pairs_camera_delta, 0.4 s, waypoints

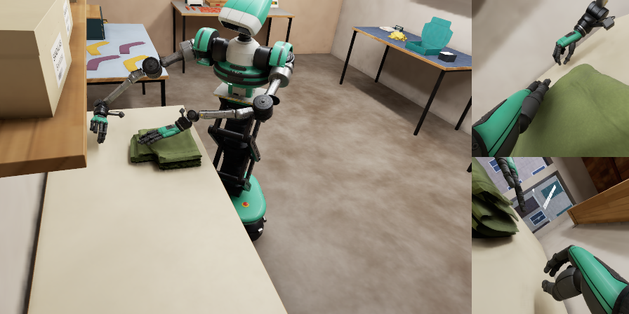R -645 -79 1618, -8 98 -19, 44 -14 -89, 13, tips 15 33 124, 23 61 125, 7 61 125, -10 40 66, -21 39 60. L -366 -50 1629, -37 83 41, 85 12 51, 28, tips 55 -104 74, 27 -143 97, 4 -151 105, -18 -145 97, -40 -123 85. Base. Camera 1748, 9 -82 -56

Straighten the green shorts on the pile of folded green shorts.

R: position x=+1 y=+0 z=+0 grip=+1 thumb thumb_x=+0 thumb_y=-1 thumb_z=+0 index index_x=+0 index_y=+0 index_z=+0 middle middle_x=+0 middle_y=+0 middle_z=+0 ring ring_x=+0 ring_y=+0 ring_z=+1 little little_x=+1 little_y=+0 little_z=-1 | L: position x=+55 y=+5 z=-38 rotation rx=+0.3 ry=-2.9 rz=-2.0 grip=-1 thumb thumb_x=+0 thumb_y=+0 thumb_z=+0 index index_x=+0 index_y=+0 index_z=+1 middle middle_x=-1 middle_y=-2 middle_z=-3 ring ring_x=+0 ring_y=+0 ring_z=-1 little little_x=+0 little_y=+0 little_z=+0 | base forward=+0 left=+0 turn_left=+0.0
